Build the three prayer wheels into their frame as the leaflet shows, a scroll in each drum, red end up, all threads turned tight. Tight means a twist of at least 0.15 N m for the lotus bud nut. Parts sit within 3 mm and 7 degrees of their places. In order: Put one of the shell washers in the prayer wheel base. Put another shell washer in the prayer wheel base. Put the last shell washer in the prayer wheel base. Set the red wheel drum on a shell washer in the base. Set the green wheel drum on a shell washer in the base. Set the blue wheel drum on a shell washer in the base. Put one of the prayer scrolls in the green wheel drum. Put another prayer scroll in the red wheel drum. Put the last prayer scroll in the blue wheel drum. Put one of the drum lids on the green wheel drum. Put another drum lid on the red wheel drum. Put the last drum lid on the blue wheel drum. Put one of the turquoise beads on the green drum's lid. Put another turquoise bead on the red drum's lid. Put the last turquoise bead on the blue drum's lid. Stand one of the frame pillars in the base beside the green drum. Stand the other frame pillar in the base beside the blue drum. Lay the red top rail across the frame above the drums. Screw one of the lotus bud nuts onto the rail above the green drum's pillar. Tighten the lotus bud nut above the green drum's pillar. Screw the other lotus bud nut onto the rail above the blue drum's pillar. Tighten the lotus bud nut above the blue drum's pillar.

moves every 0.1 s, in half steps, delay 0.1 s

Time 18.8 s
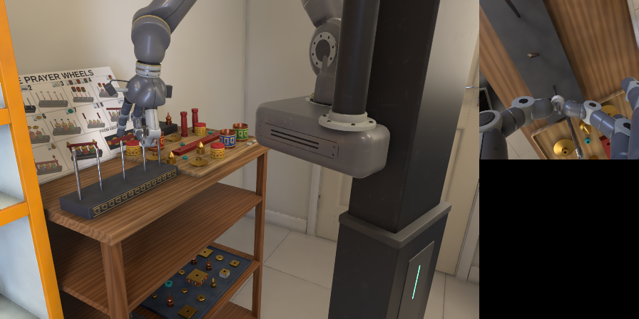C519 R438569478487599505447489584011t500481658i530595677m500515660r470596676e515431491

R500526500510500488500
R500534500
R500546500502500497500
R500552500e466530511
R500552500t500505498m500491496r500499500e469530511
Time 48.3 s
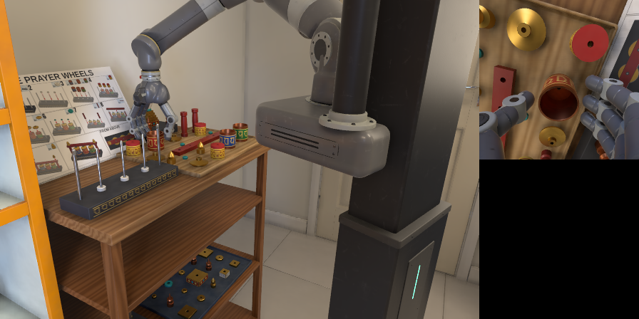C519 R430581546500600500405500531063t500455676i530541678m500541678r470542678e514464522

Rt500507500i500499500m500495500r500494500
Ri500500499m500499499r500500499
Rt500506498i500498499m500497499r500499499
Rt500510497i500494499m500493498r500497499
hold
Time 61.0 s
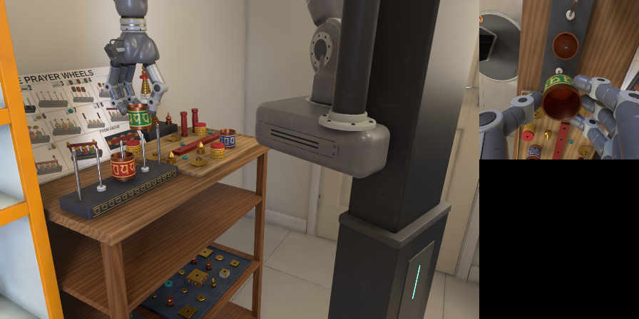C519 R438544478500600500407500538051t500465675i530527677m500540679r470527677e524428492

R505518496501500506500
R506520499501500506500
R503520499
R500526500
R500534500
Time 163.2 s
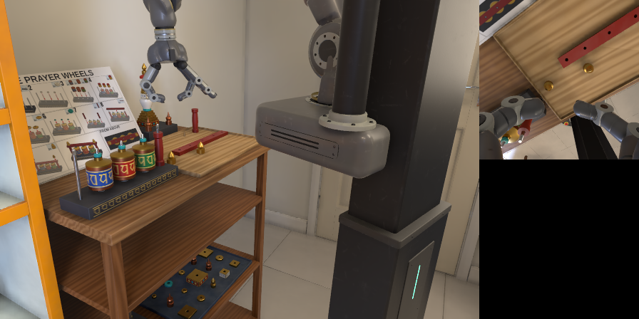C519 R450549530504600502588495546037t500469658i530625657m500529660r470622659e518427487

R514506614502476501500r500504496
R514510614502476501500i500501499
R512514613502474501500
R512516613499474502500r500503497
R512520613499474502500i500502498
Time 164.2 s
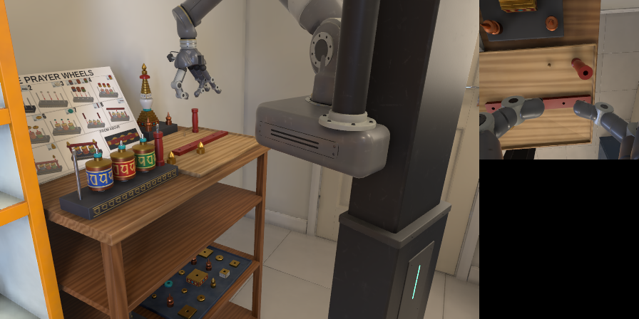C519 R457560593503600502556497583037t500469658i530623659m500529660r470620661e515461521

R505536547502490501500
R500526522503496502500r500503497
R498512506r500503497
Rr500503497
Rr500503497
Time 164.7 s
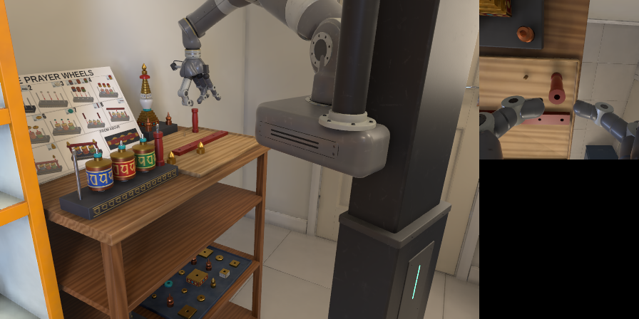C519 R458567602501600503550497586037t500469658i530623659m500529660r470617663e515469525

hold
R500502500r500505496
R500510500
R500520500r500505496
R499530502r500505496
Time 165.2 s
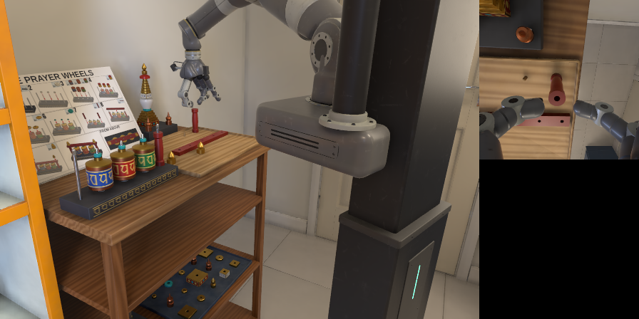C519 R458569602501600503550497586037t500469658i530623659m500529660r470620661e515470525

R499532502r500504496
R500526500
R500514500r500504496
R500506500
hold
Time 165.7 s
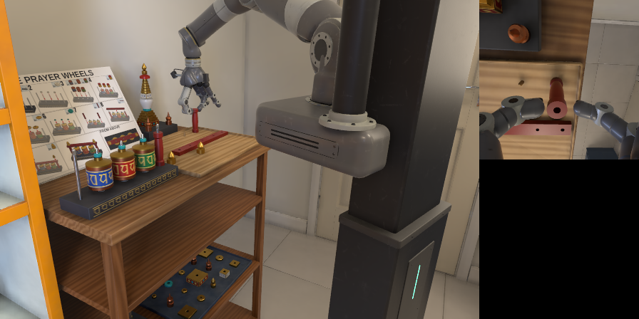C519 R458575602501600503550497586037t500469658i530623659m500529660r470621660e514473526

hold
hold
Rt500504500i500502498m500495500r500504497
Rt500505500
Rm500495500
Rt500503500m500495500
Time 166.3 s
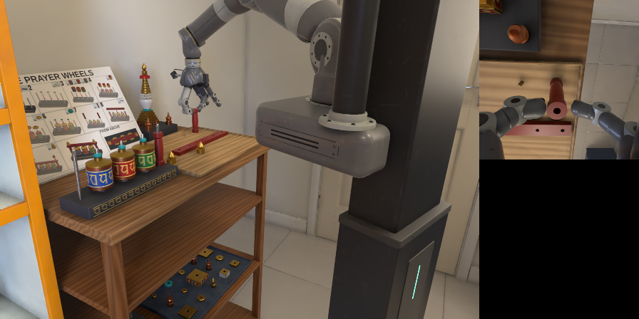C519 R458575602501600503550497586028t500473658i530622660m500524660r470624657e514473526

Rt500503500m500495500
Rm500495500
Rt500503500m500495500
Rt500499500m500498499
Rt500501499i500501499m500496498r500497503
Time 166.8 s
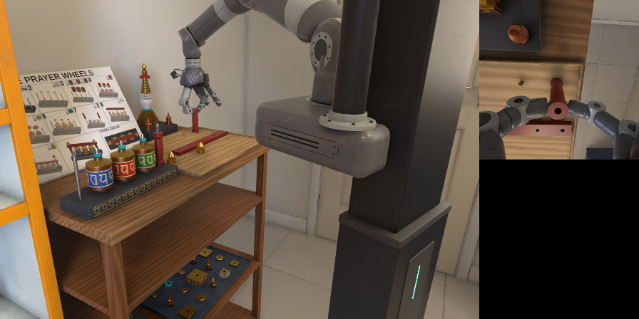C519 R458575602501600503550497586022t500475658i530622660m500520661r470625657e514473526

Rt500503498i500497503m500494496r500493506
Rt500504497i500493506m500493496r500493506
R501488498t500506498i500491507m500492497r500492506
R499472497i500491506r500492506
R499446494i500493505r500492506
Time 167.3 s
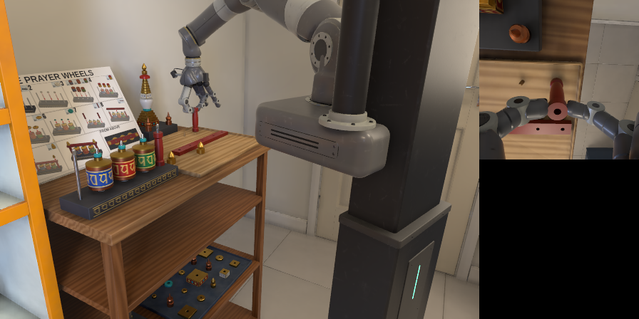C519 R458572602501600503550497586020t500475657i530612667m500519660r470615665e514471525

R500424486i500494504r500492505
R498410458i500493504r500492505
R495410427i500495503r500492505
R494420403i500496502r500492505e524404444
R493434390i500496502r500493504e525410440
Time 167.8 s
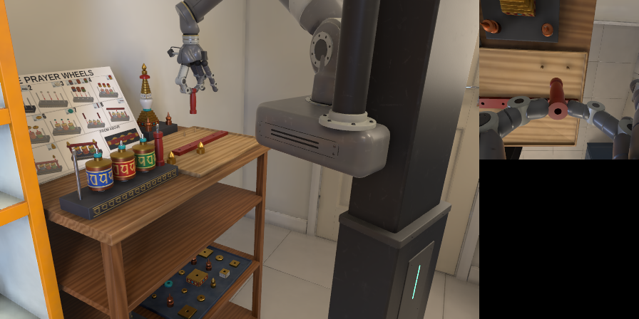C519 R457552590501600504550496586020t500476658i530604672m500519660r470604672e517455518

R493448383
R489458378i500496502
R485464376497496498500i500496502
R486468379497492498500
R483474379498486499500
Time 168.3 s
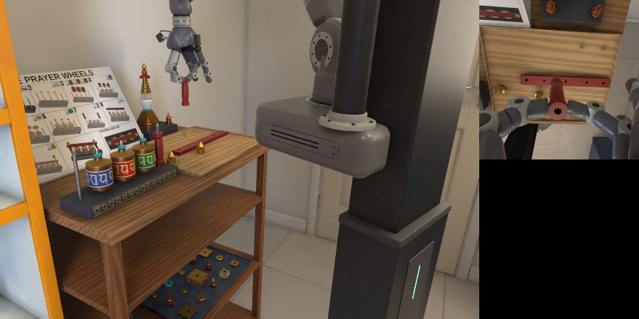C519 R454538554501600504548496588020t500476658i530598675m500519660r470599675e524429495

R481478380498480499500t500504498i500498501r500499500
R479482381498472499500
R478484388498466499500e514474457
R476486391497462498500i500498500r500497501
R475488393497462498500
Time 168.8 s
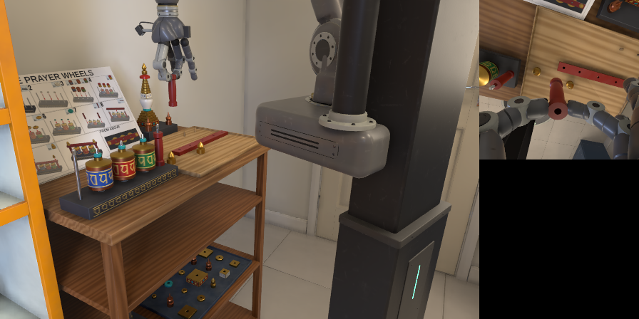C519 R448533522501600504522496598020t500476658i530596676m500519660r470597675e527420480

R471490395498460499500
R471490398499456502500
R472492400497456501500
R468494403498456499500
R464496402498456499500
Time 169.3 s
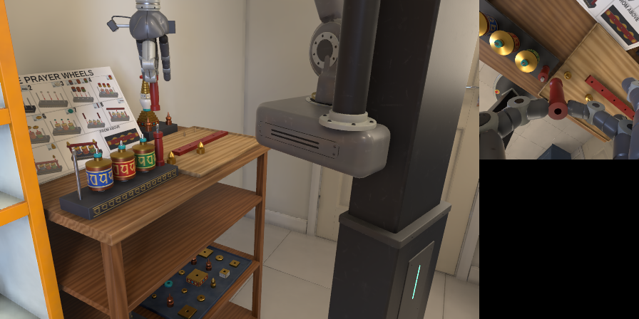C519 R440531494499600504480496598020t500476658i530595676m500519660r470595676e527417471

R462496401498456499500
R461498403500456500500
R458500403499458502500e474510500
R456500399497462501500e466514504
R454502398500466500500
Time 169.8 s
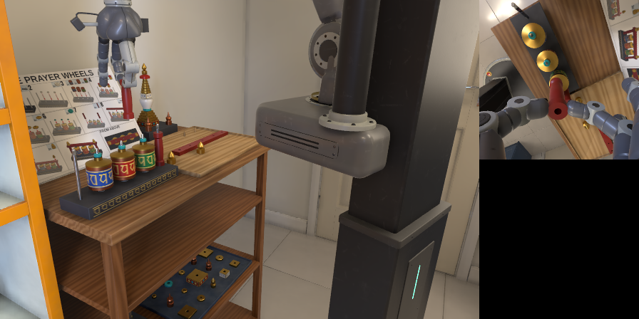C519 R429530466498600503443497582020t500476658i530595676m500519660r470595676e520420470

R447504394500474500500
R443508393499484502500
R446512403499492502500
R455514418
R468514443
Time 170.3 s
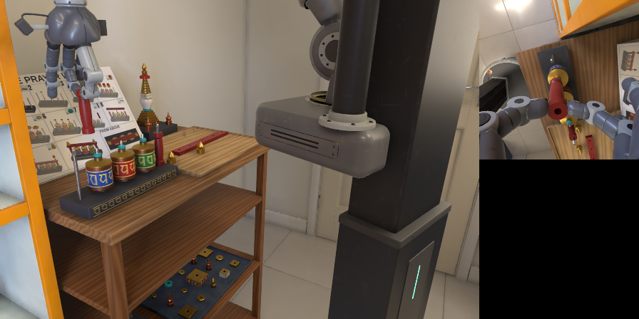C519 R415533439498600503432497573020t500476658i530595676m500519660r470595676e503427466

R483514467
R493508488
hold
hold
hold
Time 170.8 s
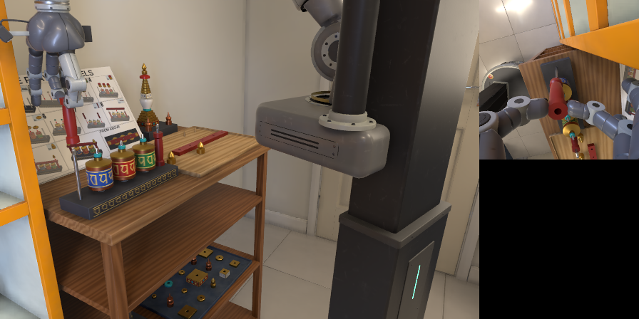C519 R412535435498600503432497573020t500476658i530595676m500519660r470595676e500429464

hold
R500510500501500503500
R500520500
R500522500501500503500
R500520500
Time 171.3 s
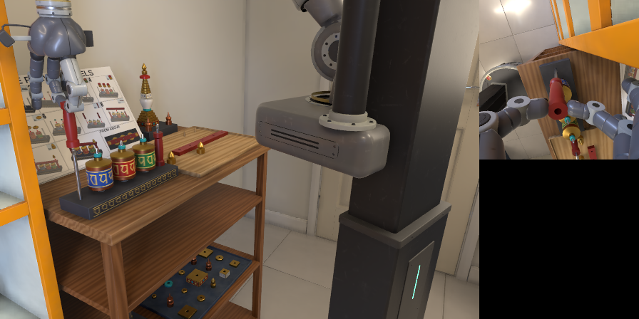C519 R412538435496600503432495573020t500476658i530595676m500519660r470595676e499429464

R502520501e490510508
R500526500
R499546502
R500564500
R501578498
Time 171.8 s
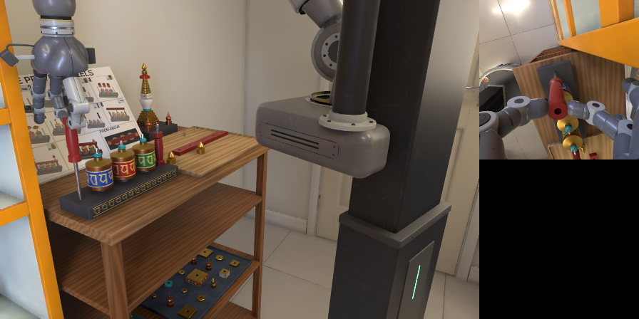C519 R412549435496600503432495573020t500476658i530595676m500519660r470595676e495433466

R501582498
R502572501
R502556501
R502538501
R500522500
